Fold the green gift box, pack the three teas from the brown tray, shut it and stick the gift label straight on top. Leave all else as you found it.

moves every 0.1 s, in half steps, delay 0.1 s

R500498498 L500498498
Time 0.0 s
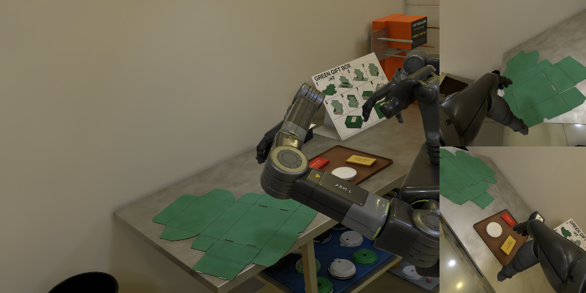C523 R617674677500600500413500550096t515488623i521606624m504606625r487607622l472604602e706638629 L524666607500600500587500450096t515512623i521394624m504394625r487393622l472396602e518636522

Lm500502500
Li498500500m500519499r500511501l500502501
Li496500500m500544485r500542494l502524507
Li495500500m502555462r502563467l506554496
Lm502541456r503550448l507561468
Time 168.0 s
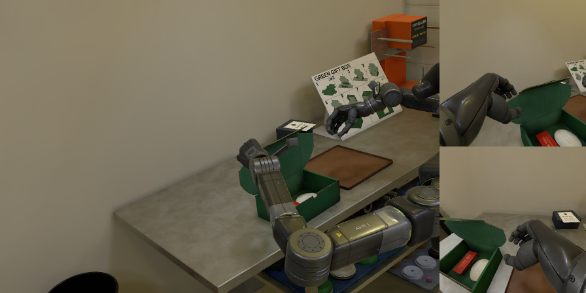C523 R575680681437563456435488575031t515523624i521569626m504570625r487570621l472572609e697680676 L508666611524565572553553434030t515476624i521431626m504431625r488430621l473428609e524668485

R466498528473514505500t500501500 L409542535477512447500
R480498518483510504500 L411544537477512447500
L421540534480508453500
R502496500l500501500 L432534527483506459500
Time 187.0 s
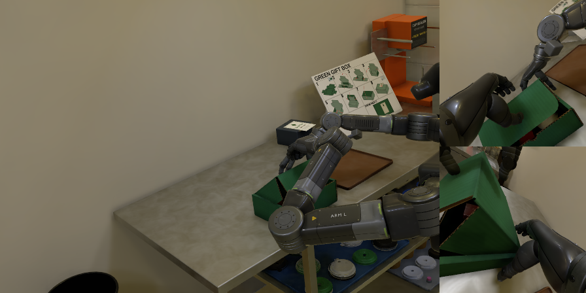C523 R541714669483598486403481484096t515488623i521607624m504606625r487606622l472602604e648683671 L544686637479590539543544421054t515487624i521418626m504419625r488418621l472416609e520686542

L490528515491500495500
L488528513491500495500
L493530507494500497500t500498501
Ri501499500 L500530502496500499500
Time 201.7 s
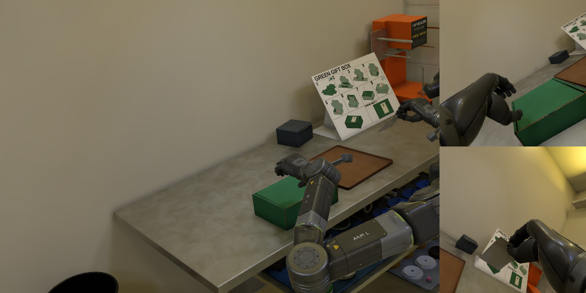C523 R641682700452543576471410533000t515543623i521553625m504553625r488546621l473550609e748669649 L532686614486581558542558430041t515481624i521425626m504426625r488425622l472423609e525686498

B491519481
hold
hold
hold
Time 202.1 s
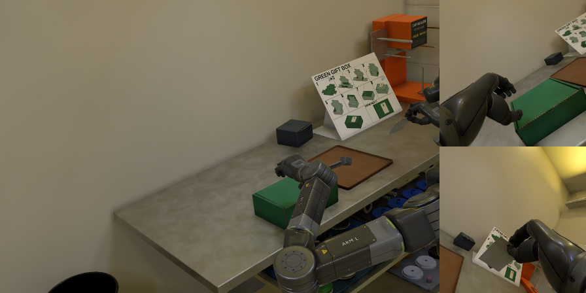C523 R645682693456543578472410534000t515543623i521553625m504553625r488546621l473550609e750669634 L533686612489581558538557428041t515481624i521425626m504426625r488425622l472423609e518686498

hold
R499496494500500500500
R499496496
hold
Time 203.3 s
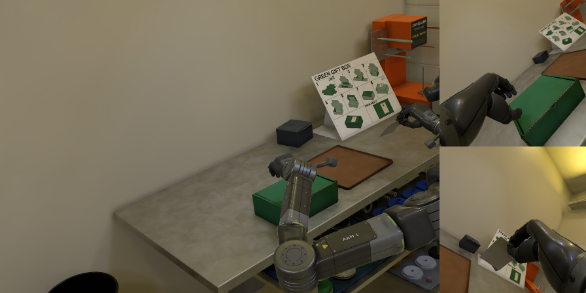C523 R634683689455544578472410535000t515543623i521553625m504553625r488546621l473550609e744680640 L527689618497586551518550416031t515477624i521432626m504430625r488429622l472428609e518684498

R419498455500496500500 L449506536483550510500t500496500i500507500m500505500r500505500l500505500
R419498455e402574538 L451508536483552510500t500495500i500507500m500505500r500505500l500505500
R413500452502496500500e391566534 L449508538480556512500t500495500i500507500m500505500r500505500l501505500
R411498452e382560527 L453508538478556511500t500495500i500507499m500505500r500505500l501505500
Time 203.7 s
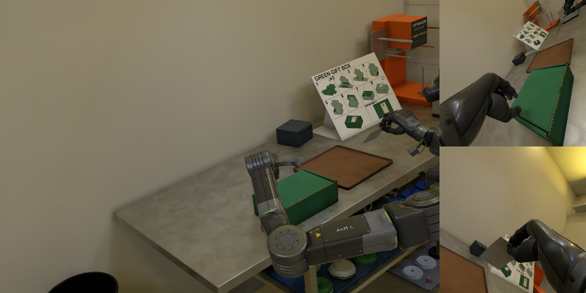C523 R619683681454544577471411534000t515543623i521553625m505553625r488546621l473550609e726698649 L517691624507592539487539409020t515473625i521439626m504435625r488435622l472433609e516681511

R408500450500496500500e375556518 L457510537481552510500t499495500i500508499m500505500r500505500l500505500
R406498447e372546510 L462506531485544508500t499495500m500505500r500505500l500505500
R406500447500496502500e375536502 L471506520489530509500t500495500i500504500m500506500r500505500l500505500
R404498445500496502500e378528494 L480502512491520507500t500495500m500506500r500505500l500505500
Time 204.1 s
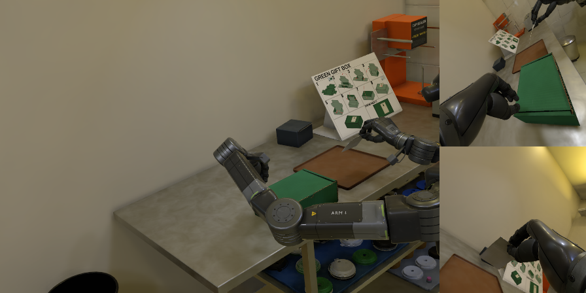C523 R596683670452544576470410533000t515543623i521553625m505553625r488546621l473550609e700710653 L507694632513597521449525418005t515466625i521448625m504443626r488442622l472441609e519677536

R406498447500496500500e383520487 Lt500495500m500506500r500505500l500505500
R406496447500496500500e390512480 L498496500t500495500r500505500l500504500
R406500447500496500500e392508474 Lt500494500
R406498447e397504471 L502498498500500500500t501494498i500503499m500502499
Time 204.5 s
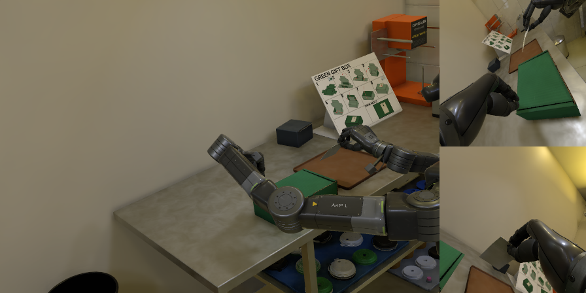C523 R578683660450544575470411533000t515543623i521553625m505553625r488546621l473550609e675715651 L505694633512598517443521420000t515461625i521449626m504449626r488447622l472446609e521673544

R406500449500496500500e403498467 Lt501490497i499506498m500503499
R406498449e408494462 Lt501494497i499504498m500502499
R408500450500496500500e415490459 Lt500497499i500503499m500501500
R410498450500496502500e419488457
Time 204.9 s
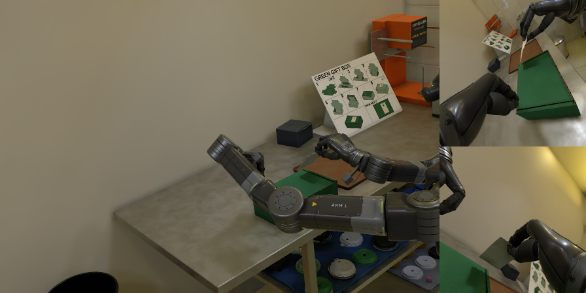C523 R555684648449544574469411532000t515543623i521553625m505553625r488546621l473550609e654715644 L505694633512598517443521420000t515459624i521449626m504451625r488449622l472447609e521673545

R421498457500496502500e430486461 Lt501496499i500503499
R436498465500496500500e446484467 Lt501496499
R453498474t502512495m500493496e460474483 L504496501t501497499m500500499
R470498482e472470494
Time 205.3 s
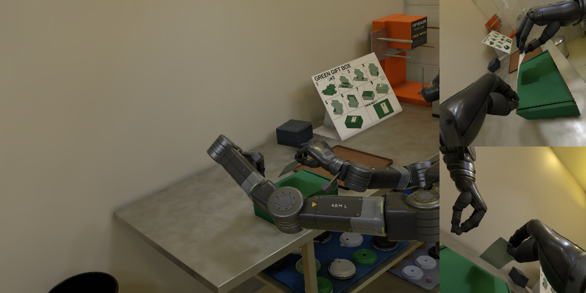C523 R540684641447544573468410531000t515543623i521553625m505553625r488546621l473550609e638712636 L505694633512598517443521420000t515459624i521449626m504450625r488449622l472447609e521673545

R487498490e486480500 Lt501496499
hold
hold
hold
hold
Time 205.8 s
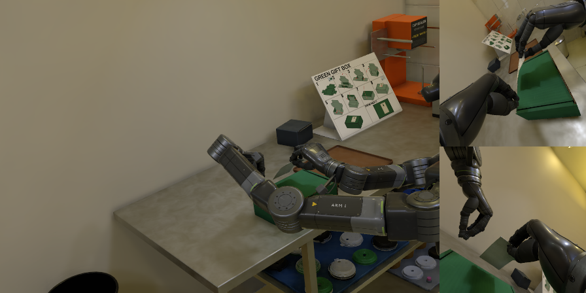C523 R535684638447544572468410531000t515543623i521553625m504552625r488546621l473550609e635707635 L505694633512598517443521420000t515459624i521449626m504450625r488449622l472447609e521673545

hold
R504498502
R506496503
hold
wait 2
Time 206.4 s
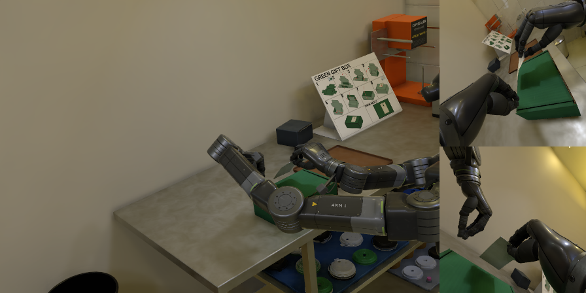C523 R536684638447544572468410531000t515543623i521553625m504552625r488546621l473550609e635708635 L505694633512598517443521420000t515459624i521449626m504450625r488449622l472447609e521673545

R502512498e501494506 L524500517
R502524496e503490510 L548504536
R506532497e503498506 L564508551
R509530495e504508499 L564506551m500501500
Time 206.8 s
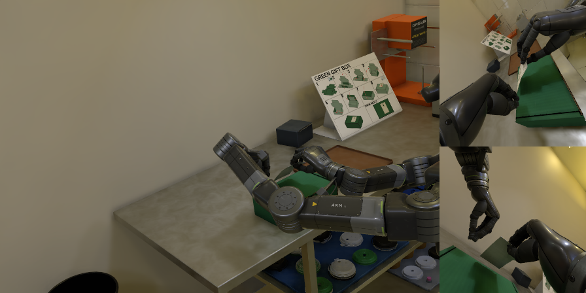C523 R536688638447544572468410531000t515543623i521553625m504552625r488546621l473550609e636707637 L511695638512598517443521420000t515459624i521449626m504450625r488449622l472447609e522674546

R509530489e505514493 L551504539
R512526485e505516493 L537502527
R512526485500502500500e505516493 L519500512t500497499
R512526487e505516495 Li500502499
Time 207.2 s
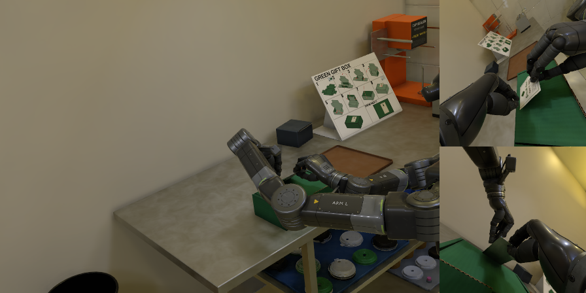C523 R537693636447544572468410531000t515543623i521553625m504552625r488546621l473550609e637709636 L520696645512598517443521420000t515459624i521449626m504450625r488449622l472447609e524675551

R509524489
R509524491 L506500501
R509520493 L511510506i499503499
R509518493 L519524511t501496499
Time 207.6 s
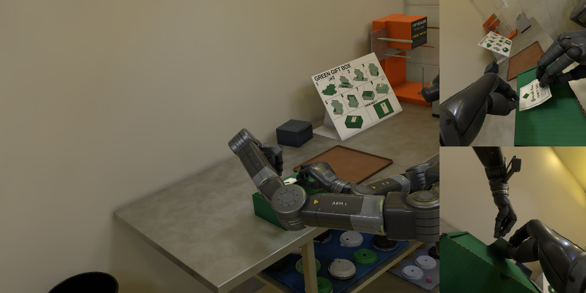C523 R539700634447544573469410531000t515543623i521553625m504552625r488546621l473550609e638712635 L521697646512598517443521420000t515459624i522448626m504450625r488449622l472447609e524676551

R504512497 L521532511i499504499
L519530511
R502498498 L513524508t501497499
L508518503i500503499
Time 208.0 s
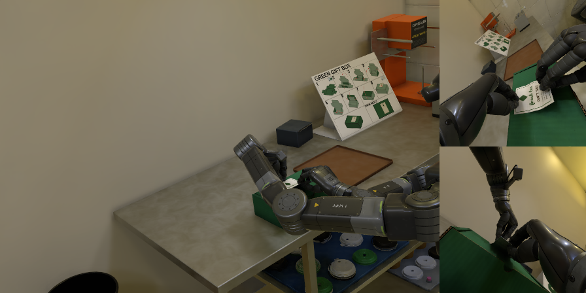C523 R540702633447544573468410531000t515543623i521553625m504552625r488546621l473550609e639714634 L524703648512598517443521420000t515458624i521449626m504450625r488449622l472447609e525679552

L504514499t501498499
L504514497
L509514491t501491497i500506498m501502499
L514512486t502484493i499510495m501504497
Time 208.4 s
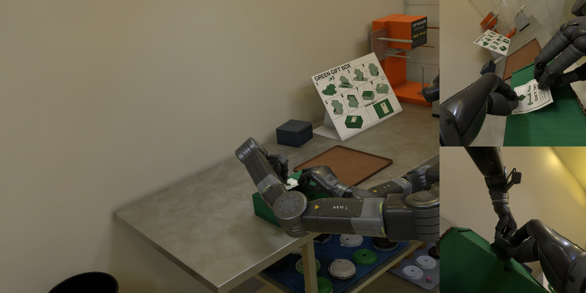C523 R540702633447544573468410531000t515543623i521553625m504552625r488546621l473550609e639714634 L525706649512598518443521420000t514458624i521448626m504450625r488449622l472447609e525681551

L518512482t504483492i499511495m501505497
L519510480t504485493m500506497
Ri499488494m500494497 L517510480i498512496r500502500l500501500
R502496502 L516510482t503492497i498510497m500505499r500504500l500504500
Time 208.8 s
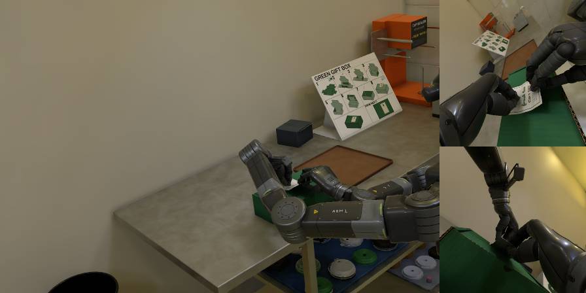C523 R540702633447544573468410531000t515543623i521553625m504552625r488546621l473550609e639714634 L527706645512598518443522420000t514454622i522449625m504449625r488449622l472447609e523683547

R501494504 L512512487t502493498i498507497m500503499r500499500l501500500
R499492506 L507514493t503492498r500498500l500499500
R497492508 Lt504490497i499507497m500503498r500498500l500498500
R495494509t502509497i500491496m500496498 Lt504489496i499508497m501504498
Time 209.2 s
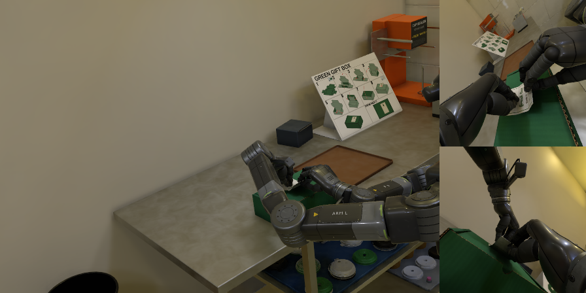C523 R539701633447544573469410531000t515543623i520553625m504552625r488546621l473550609e639714634 L529706644512598518444522420000t512455623i521450625m504449625r488449622l473448609e522684545

Rt501503499i500497499m500498499 Lt504490496i499507497
Rt500499500i499500500m500500499r500501500l500501500 Lt504489496i499508497
Rt500498500i500501500m500501500r500502500l500502500 Lt505487495i500509496m500506498
Rt500498500i500501499m500502499r500503500l500503500 Lt505485494i500510496
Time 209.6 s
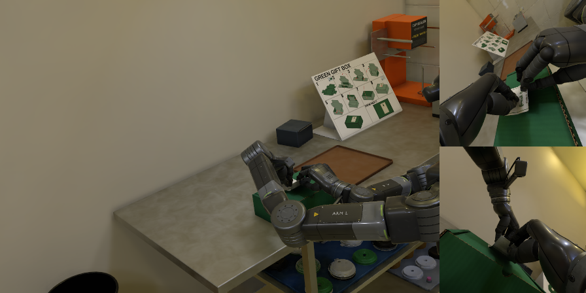C523 R539701634447544573468410532000t515542623i520555625m503554625r488547621l473551609e638713634 L529706643512598518444522420000t512454623i521450625m504449625r488449622l472447609e522684545

Rt500497500i500501499r500503500l500503500 Lt505486494i499509496
Rt500494501i500505500m500507500r500507500l500506500 Lt504492497i499504498m501504498
Rt501489501i500508500m501508500r500510500l500510500 L502516498
R502496500t501489501i501506501r500509500l500507500 Li499504498
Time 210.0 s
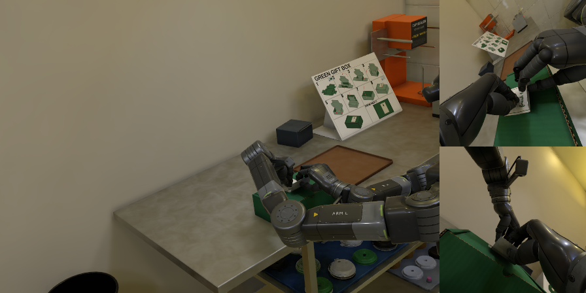C523 R539701634447544573468410531007t515537624i520559625m503559625r488553621l473556609e638713634 L529706643512598518443522421000t512454623i521452625m503449625r488449622l472447609e522684545

Rt500490500r500509501l500507500 Lt504489496i499506497m501505498
Ri501500500l500505500 Lt504488495i499507497
Rt500494501
hold
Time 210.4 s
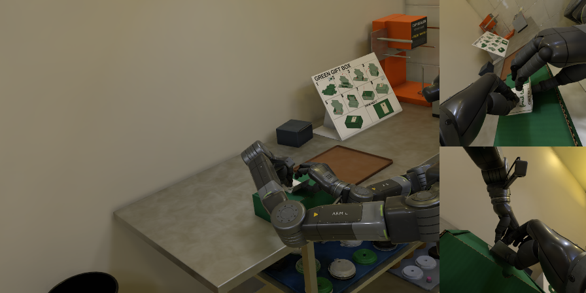C523 R539700634447544573469410531020t515528623i521563625m504563625r488563622l473565609e638713634 L529706643512598518443522420000t512454622i522452625m504449625r488449622l472447609e522684545

Rr500501500 Lt505487495
Rt500497501 Li498507497
R502500500t500498501
R507498493
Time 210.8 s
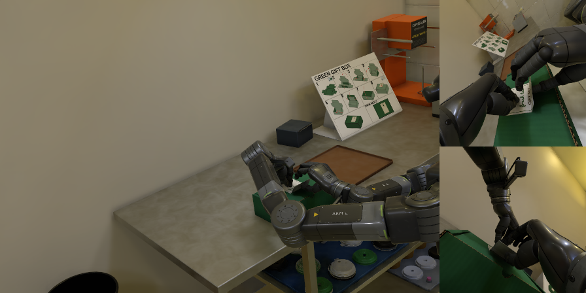C523 R539700634447544573468410531021t515527624i521563625m504563625r488564622l473566609e638713634 L529706643512598518443522421000t512454622i521452625m504449625r488449622l472447609e522684545

R514498486t500499501 Lt505486494
R517494480 Lt505485494i499508496m500506497
R519490478t500504499e500498500
R522488473t499506499e498498500
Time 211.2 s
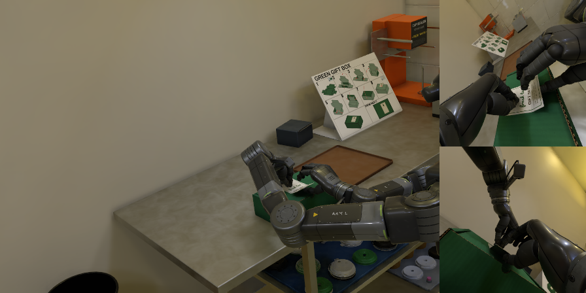C523 R540701632448544573468411532025t516523626i521563625m504563625r488564622l473566609e639714634 L529706643512598518443522421000t512454622i520452625m504449625r488449622l472447609e522684545

R524486471t498505498i500503500m500503500r500503500l500503500 Lt504491497i500508497m501505499r500504500l500504500
R527486475t498499498i500509500m500509500r500509500l500509500 Lt504496499i500505498m501503499
R532486486t499490499i500514500m500514500r500512500l500513500 Lt504498500m501503500
R546484502500500500500t500485500i500515500m500515500r500515500l500514500
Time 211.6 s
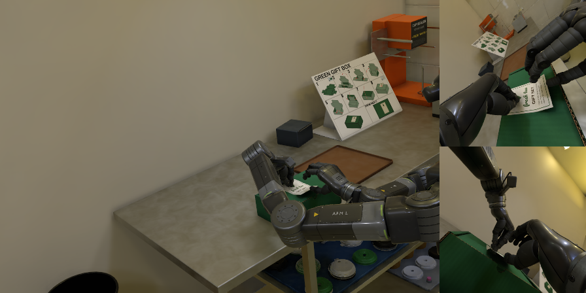C523 R546699627447544573469410531029t515525624i521569625m504569625r488570622l473572610e639715634 L529706643512598518443522421000t512454622i521452625m504449625r488453622l472451609e522684545

R563478512l500510500e536498531 Li499505498
R580472518e549496541
R592466522e557496544
R586470519e556496537
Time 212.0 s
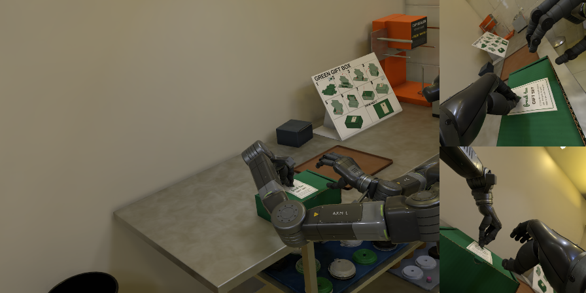C523 R557695629447544573469410531054t515512624i521581625m504581625r488582622l473584610e646715640 L529706644512598518443522421000t512454623i521452625m504450625r488453622l472451609e522684545

R571476515
R539486509
R514494504
hold
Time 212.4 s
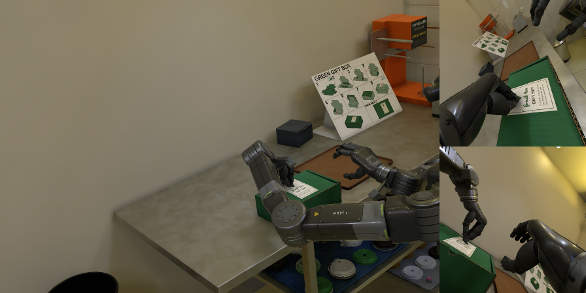C523 R572690632447544572469410531055t515511624i521581625m504582625r488582622l473584610e656714646 L529706644512598518443522421000t512454623i521452625m504450625r488453622l472451609e522684545

hold
hold
hold
R498498500
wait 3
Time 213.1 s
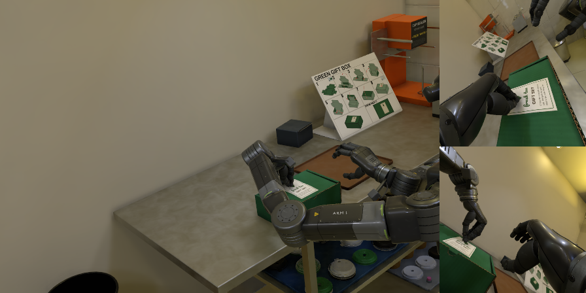C523 R571690632447544573469410531055t515511624i521581625m504582625r488582622l473584610e656714646 L529706644512598518443522421000t512454623i521452625m504450625r488453622l472451609e522684545

L506514489498502502500
L512512481498504502500
L519510474496506499500
R502498496 L522510471
L522510467e490504468
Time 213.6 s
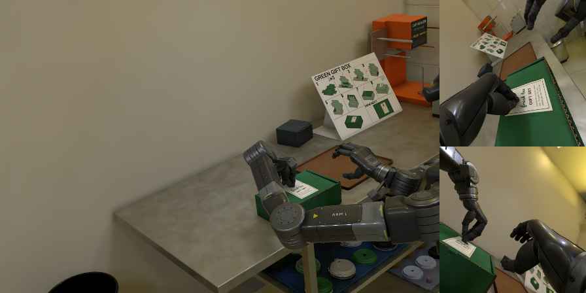C523 R571690632447544573469410531055t515511624i521581625m504582625r488582622l473584610e656714646 L531706641512598518441522422000t512455623i521452625m504449626r488453622l472451609e522684542

L522510467
L525510465
L524510467t504500500i500499500m500502499r500496500l500496500
L522510469
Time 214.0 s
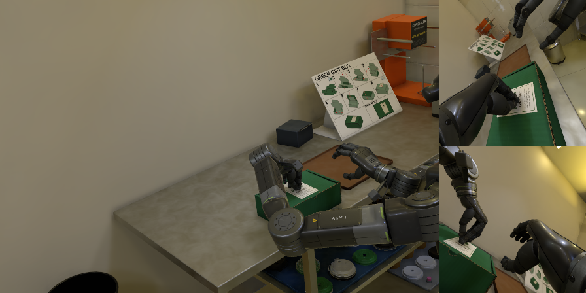C523 R571690632447544573469410531055t515511624i521581625m504582625r488582622l473584610e656714645 L535706636512598518441521422000t512455623i521453625m504449626r488453622l472451609e519685536

L520506472t504498500
L515492480t504496499i500502499m501503498
L507476489t504495499i500501500r500499500l500499500
L499464490t504503500i500492502m500496500r499493501l499493501
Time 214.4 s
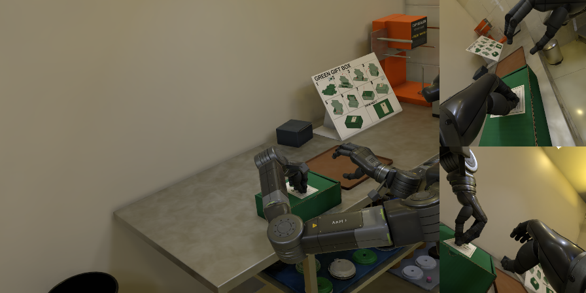C523 R571690632447544573469410531055t515511624i521581625m504582625r488582622l473584610e656714645 L539706630512598517441521422000t512456623i521452625m503449626r488449622l472447609e518686531

L492462481t503518502i501478503m500487500r500485501l499482502
L479466463t503529501i500472500m500477500r500475500l499476500
L465468447t501526501i500476499m500482500r501481499l501482499
L452466431i499486498m500485500e491482444
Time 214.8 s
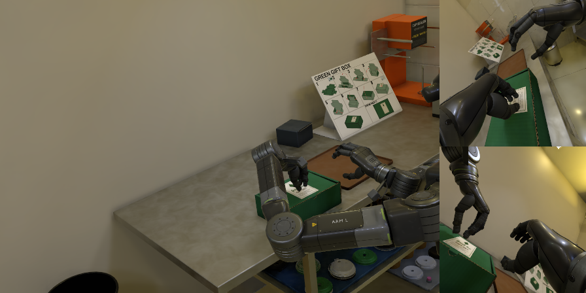C523 R571690632447544573469410531055t515511624i521581625m504582625r488582622l473584610e656714645 L536699626513598517441521422020t515471625i522434628m504436626r487434623l471431611e518683528

L444462422r500494499l501494499
L442462420
L445464424
L456470438
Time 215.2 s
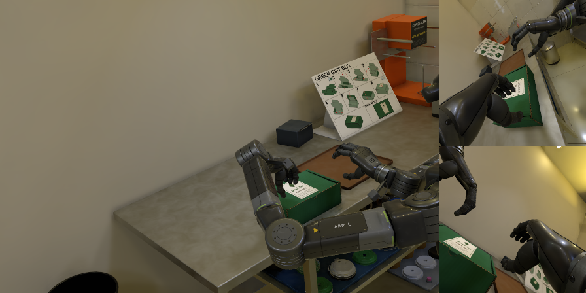C523 R571690632447544573469410531055t515511624i521581625m504582625r488582622l473584610e656714645 L525692610513598517441521422050t515486625i521420626m504421626r488421621l472419609e516680516

L470476454
L483486474
hold
hold
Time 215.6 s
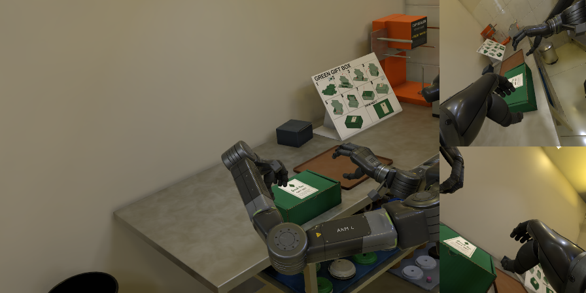C523 R571690632447544573469410531055t515511624i521581625m504582625r488582622l473584610e656714646 L517687600513598517441521422050t515486625i521420626m504421626r488420621l472418609e516678509

hold
hold
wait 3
L502498502
hold
